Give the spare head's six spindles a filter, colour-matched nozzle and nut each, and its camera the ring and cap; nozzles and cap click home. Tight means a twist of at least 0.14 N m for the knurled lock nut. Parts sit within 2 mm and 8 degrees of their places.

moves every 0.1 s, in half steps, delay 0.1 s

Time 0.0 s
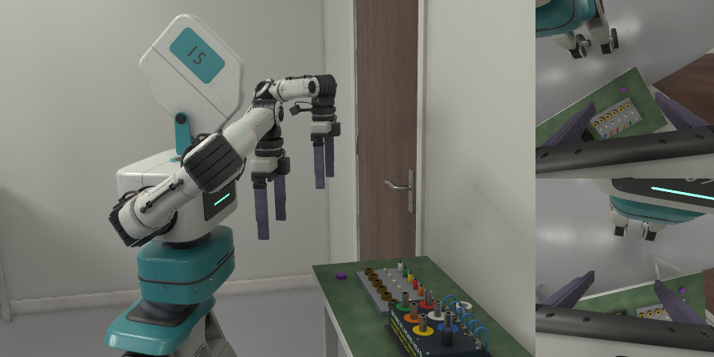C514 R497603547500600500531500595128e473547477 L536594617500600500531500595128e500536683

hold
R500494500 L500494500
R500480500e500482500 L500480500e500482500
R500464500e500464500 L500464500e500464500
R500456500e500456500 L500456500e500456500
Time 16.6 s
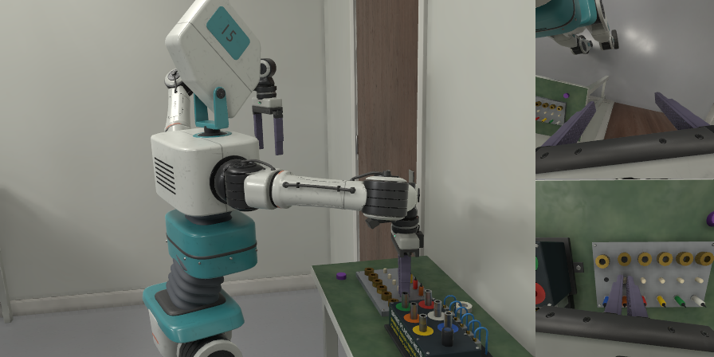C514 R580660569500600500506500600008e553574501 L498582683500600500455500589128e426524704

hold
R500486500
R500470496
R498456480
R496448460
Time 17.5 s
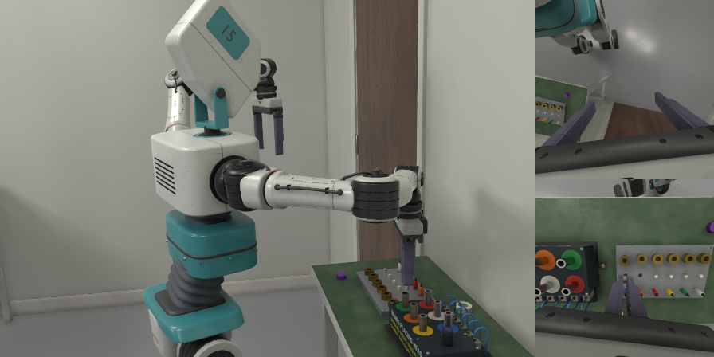C514 R579645555500600500506500600008e544571489 L498582683500600500455500589128e426524704

R491456406
R491458406
R489468402
R489478398
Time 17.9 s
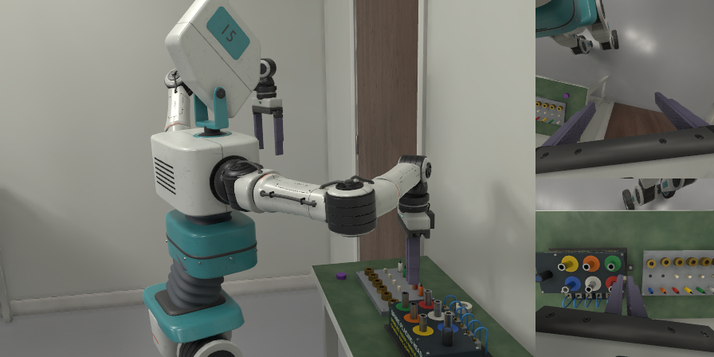C514 R576635535500600501506499600008e530572475 L498582683500600500455500589128e426524704

R491486398
R491490402
R492496416
R494504434e462516486
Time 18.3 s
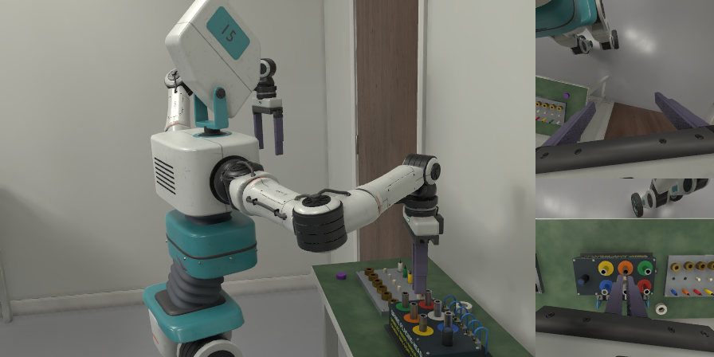C514 R574632513500600501506499600008e516575466 L498582683500600500455500589128e426524704

R496508458e478516494
R498510478e488508496
R500508492
R498504498
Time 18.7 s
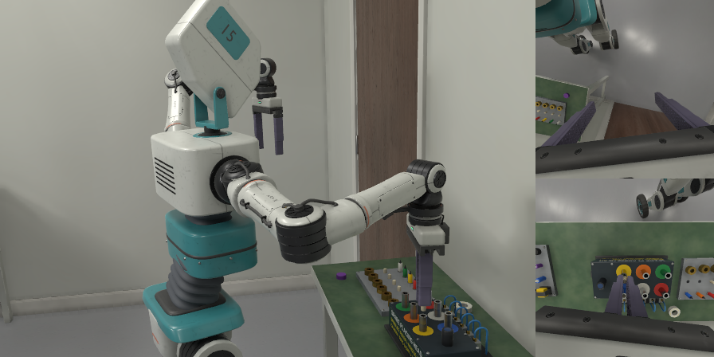C514 R573633503500600500506500600008e510577464 L498582683500600500455500589128e426524704

hold
hold
hold
R500504500
R500508500
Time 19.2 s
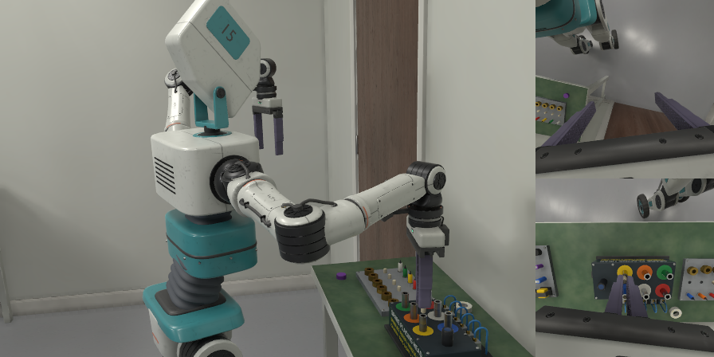C514 R573633503500600500506500600008e509577464 L498582683500600500455500589128e426524704

R500510500
R500512500
R500512500
R500512500
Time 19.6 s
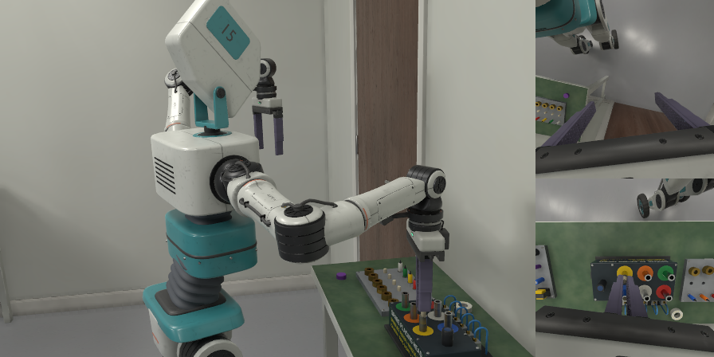C514 R573636503500600500506500600008e509577464 L498582683500600500455500589128e426524704

R500512500
R500510500
R500510500500500500512
R500508500
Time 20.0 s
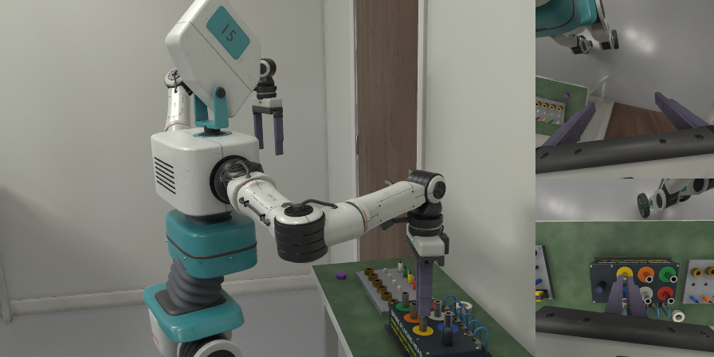C514 R573638503500600500506500600008e509577464 L498582683500600500455500589128e426524704

hold
hold
hold
hold
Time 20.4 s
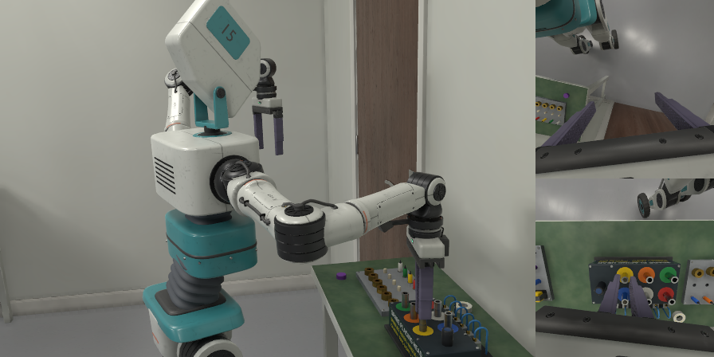C514 R573639503500600500506500600020e509577464 L498582683500600500455500589128e426524704

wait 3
R500498502
R500488512
R502482528
R506486558
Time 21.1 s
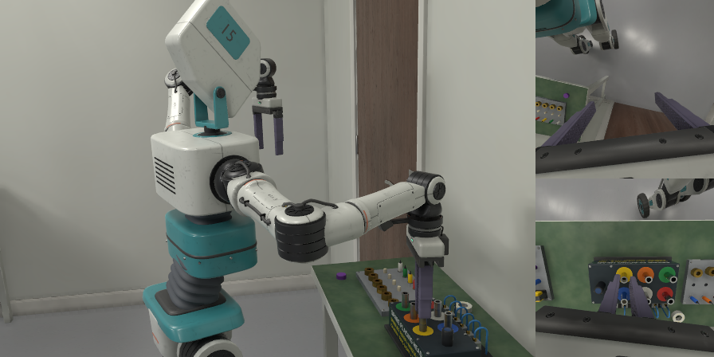C514 R573638504500600500506500600020e510577464 L498582683500600500455500589128e426524704

R508494586
R507502602
R507508604
R509512604
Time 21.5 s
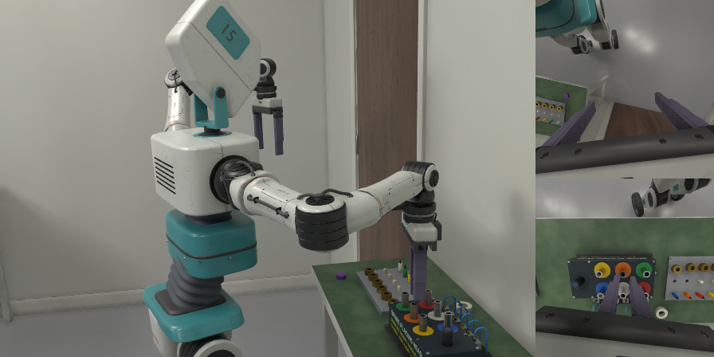C514 R574636520500600499506501600020e520574469 L498582683500600500455500589128e426524704

R507518604
R507524604
R507532602e564486560
R509536600
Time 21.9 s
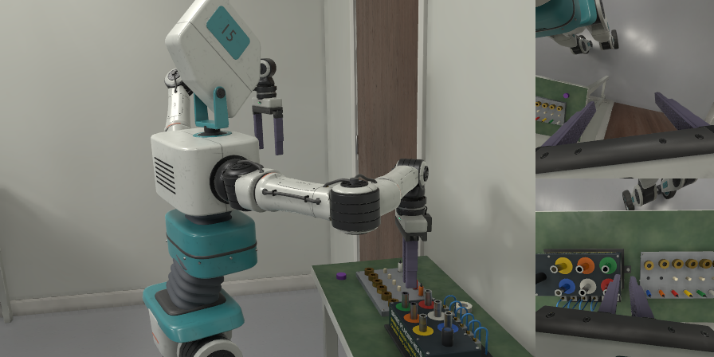C514 R576640543500600499506501600020e536571480 L498582683500600500455500589128e426524704

R509534598
R507536596
R507536592
R508532578
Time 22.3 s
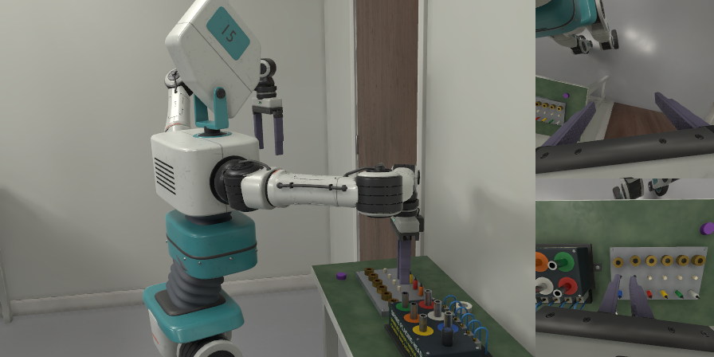C514 R578648564499600499506501600020e550570496 L498582683500600500455500589128e426524704

R506528560
R504524536
R502518518
R500510506
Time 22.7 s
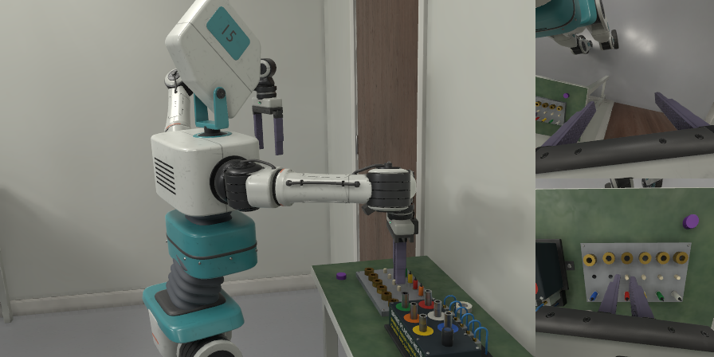C514 R579655578500600499506501600020e556572508 L498582683500600500455500589128e426524704

hold
R500500500
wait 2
R500506500
R500512500
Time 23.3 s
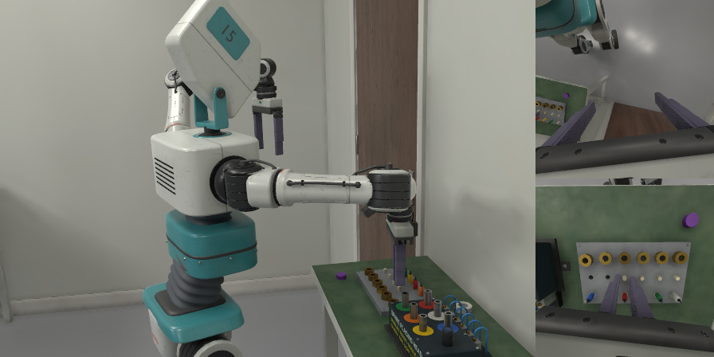C514 R579656579500600500506500600020e556573509 L498582683500600500455500589128e426524704

R502516500
R502516500
R500514498
R500508500
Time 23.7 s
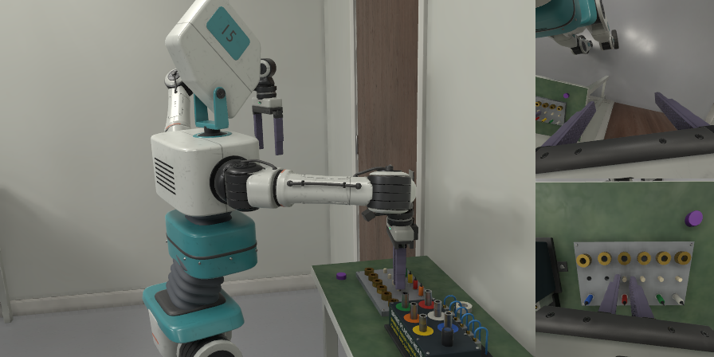C514 R579659579500600500506500600020e556574510 L498582683500600500455500589128e426524704

hold
hold
R498500500500500500488
hold
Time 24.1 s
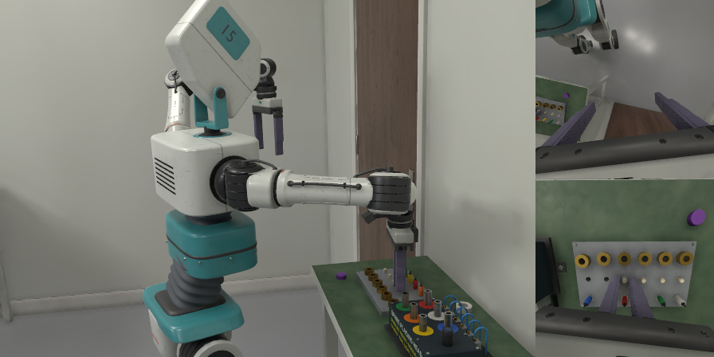C514 R579660579500600500506500600020e557574510 L498582683500600500455500589128e426524704

hold
hold
hold
hold
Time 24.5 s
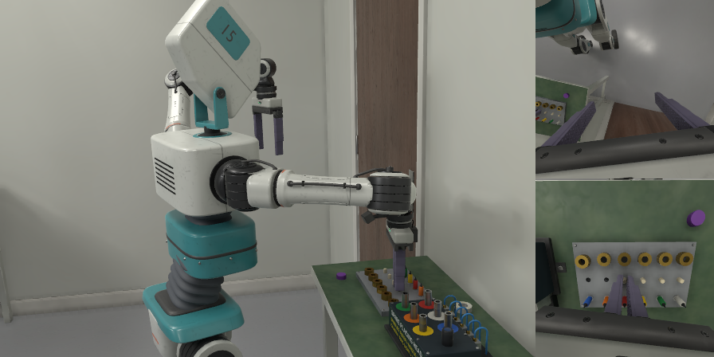C514 R579660579500600500506500600009e556574510 L498582683500600500455500589128e426524704

hold
R502500500500500500497
hold
R500500500
hold
R500498500
R500486500
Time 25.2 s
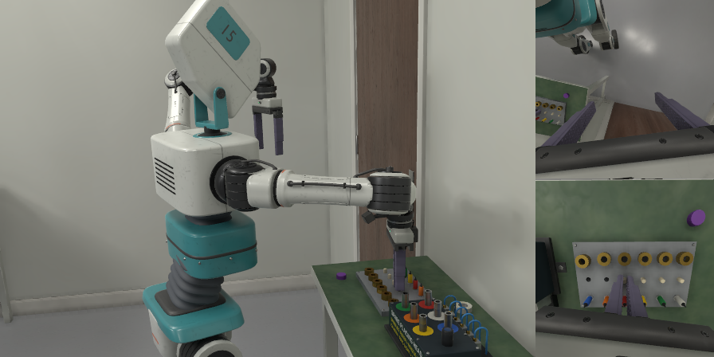C514 R579660579500600500506500600008e556574510 L498582683500600500455500589128e426524704

R500470496
R502458482e492478480 Le500498500
R504454462e484476464
R506454438
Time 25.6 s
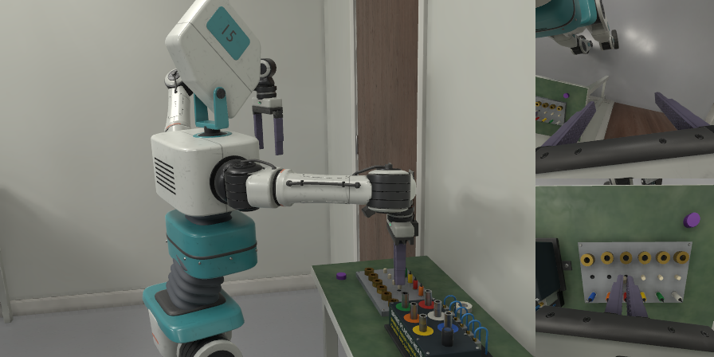C514 R579654577500600500506500600008e556572507 L498582683500600500455500589128e426524704

R508456420
R508458412
R509458410
R509458410
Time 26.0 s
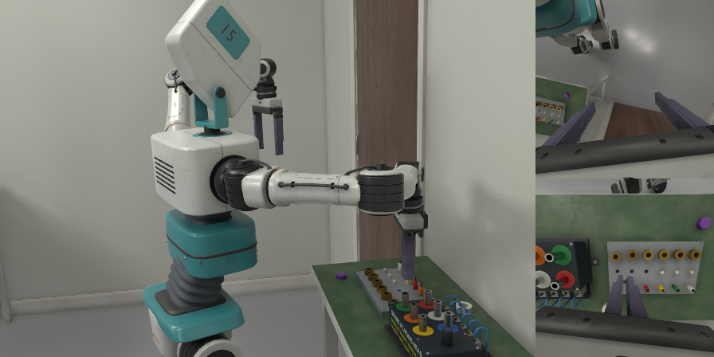C514 R581644561500600500506500600008e548569494 L498582683500600500455500589128e426524704

R509460410
R509464408
R509468406
R511476408
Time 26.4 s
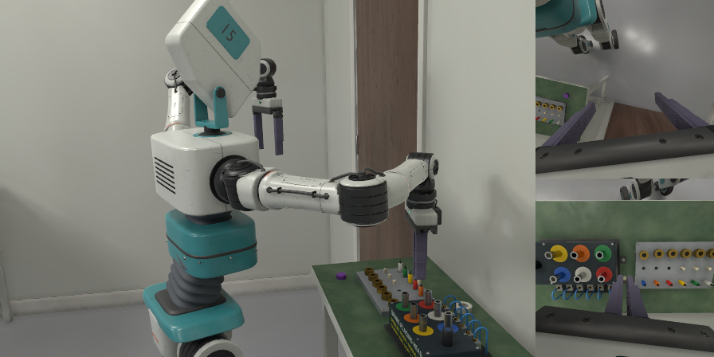C514 R583636541500600500506500600008e537570481 L498582683500600500455500589128e426524704

R508484412
R508492426
R506500442
R504508462
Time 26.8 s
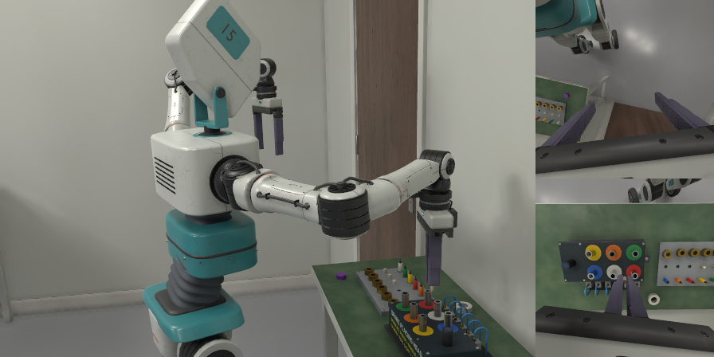C514 R585632523500600501506499600008e528572473 L498582683500600500455500589128e426524704

R502510480
hold
R500502498
hold
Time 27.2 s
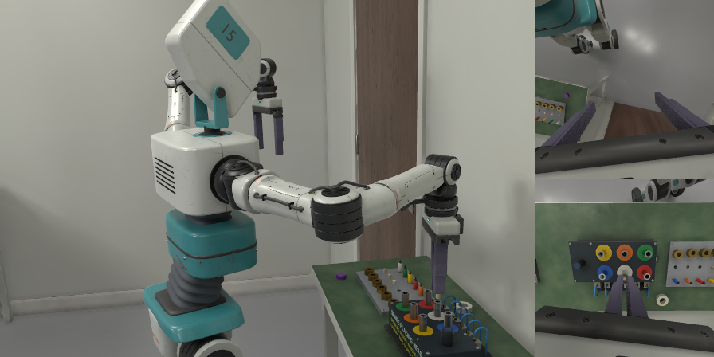C514 R585633517500600500506500600008e526572472 L498582683500600500455500589128e426524704

hold
R500502502
R500506502
R500510500
R500512500
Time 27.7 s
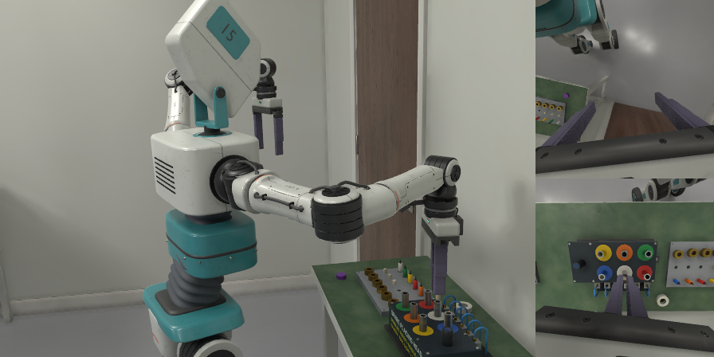C514 R585634517500600500506500600008e526572472 L498582683500600500455500589128e426524704

R500512500
R500512500
R500512498
R500510500
